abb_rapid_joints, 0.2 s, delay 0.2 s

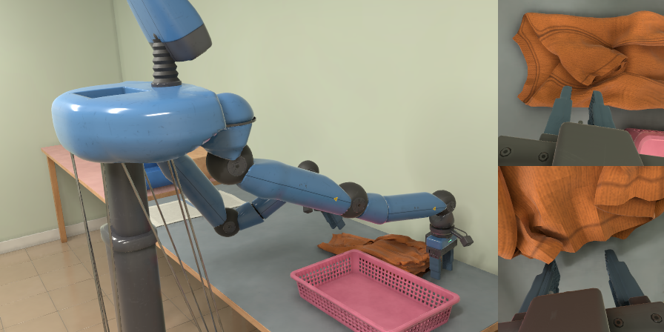R joints 12 59 26 1 -82 -110, 723 -347 27, 6 1 -100, 99 13 6, 59. L joints -21 26 97 2 -97 27, 613 -2 103, 40 -19 -90, 4 -97 23, 25. Torso joints 606. Base. Camera -490 -1222 759, 51 82 -25, 84 -54 -6
T_ROB_R: MoveAbsJ [12.0,58.8,26.4,1.4,-81.7,-109.6], vmax, fine, tool0;
T_ROB_R: g_MoveTo 59.4;
T_ROB_L: MoveAbsJ [-21.4,25.9,97.5,2.1,-97.2,27.0], vmax, fine, tool0;
T_ROB_L: g_MoveTo 24.7;
Set_torso [606.0];
Set_base [0.0,0.0,0.0];

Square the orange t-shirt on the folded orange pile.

T_ROB_R: MoveAbsJ [11.9,59.0,25.4,1.3,-80.8,-109.3], vmax, fine, tool0;
T_ROB_L: MoveAbsJ [-21.3,25.8,97.6,1.7,-97.4,26.7], vmax, fine, tool0;
Set_base [0.0,-0.1,0.0];
